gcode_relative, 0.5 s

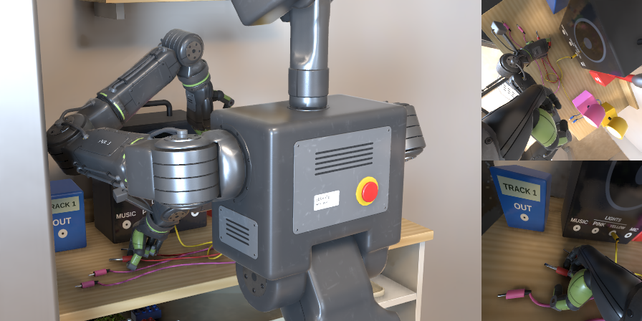R 518 94 -4, 17 37 -92, 90 -43 -1, 24, tips 17 19 106, 16 74 107, 6 44 74, -9 40 66, -21 39 59. L 436 -115 310, 8 -91 -41, -17 -42 89, 13, tips 17 -27 106, 17 -67 108, 6 -44 74, -10 -40 66, -21 -39 60. Base. Camera -871 747 627, 80 -55 -25, -57 -82 0

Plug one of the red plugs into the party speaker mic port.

T1 G91 G1 X6.0 Y-2.3 Z-0.2 A0.0 B0.0 C0.0 S15.8
T1 M100 (thumb) 0.3 3.1 0.0
T1 M100 (index) 1.5 -5.0 -0.5
T2 G91 G1 X0.0 Y0.0 Z0.0 A0.0 B0.0 C0.0 S13.6
